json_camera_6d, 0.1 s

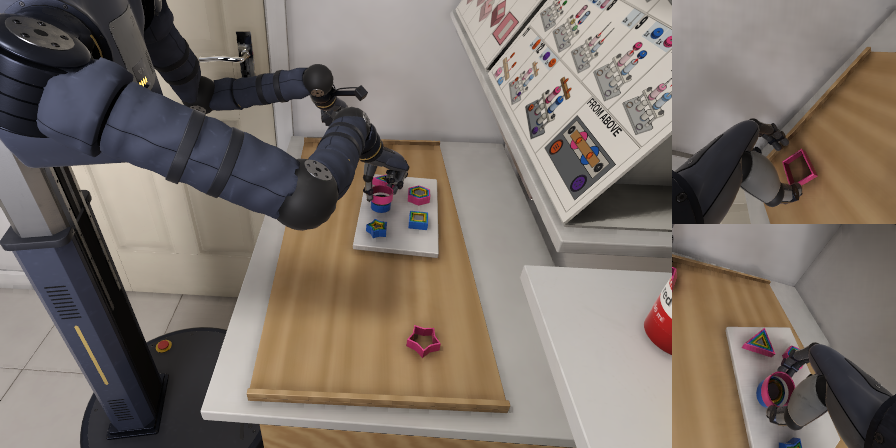R 106 -76 1053, 0 79 62, 83 -35 44, 48, tips 15 12 125, 24 75 126, 6 75 126, -10 43 56, -22 41 51. L 5 -243 1277, 0 79 61, -31 58 -75, 58, tips 15 -10 124, 24 -83 126, 6 -83 126, -10 -40 66, -21 -39 59. Base. Camera 660, 0 -79 -62
{"right": {"position": [0.106, -0.076, 1.053], "rotation": [-0.563, -0.510, 0.651, 0.827, -0.345, 0.445], "gripper": 0.048, "thumb": [0.015, 0.012, 0.125], "index": [0.024, 0.075, 0.126], "middle": [0.006, 0.075, 0.126], "ring": [-0.010, 0.043, 0.056], "little": [-0.022, 0.041, 0.051]}, "left": {"position": [0.005, -0.243, 1.277], "rotation": [0.951, 0.188, -0.244, -0.308, 0.585, -0.750], "gripper": 0.058, "thumb": [0.015, -0.010, 0.124], "index": [0.024, -0.083, 0.126], "middle": [0.006, -0.083, 0.126], "ring": [-0.010, -0.040, 0.066], "little": [-0.021, -0.039, 0.059]}, "base": [0.000, 0.000, 0.000]}

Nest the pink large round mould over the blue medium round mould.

{"right": {"position": [0.106, -0.074, 1.055], "rotation": [-0.563, -0.523, 0.640, 0.826, -0.362, 0.431], "gripper": 0.033, "thumb": [0.015, 0.025, 0.123], "index": [0.023, 0.069, 0.125], "middle": [0.006, 0.068, 0.124], "ring": [-0.010, 0.043, 0.056], "little": [-0.021, 0.041, 0.051]}, "left": {"position": [0.004, -0.243, 1.277], "rotation": [0.951, 0.188, -0.244, -0.308, 0.585, -0.750], "gripper": 0.059, "thumb": [0.014, -0.010, 0.124], "index": [0.024, -0.083, 0.126], "middle": [0.006, -0.084, 0.126], "ring": [-0.010, -0.041, 0.065], "little": [-0.021, -0.039, 0.059]}, "base": [0.000, 0.000, 0.001]}
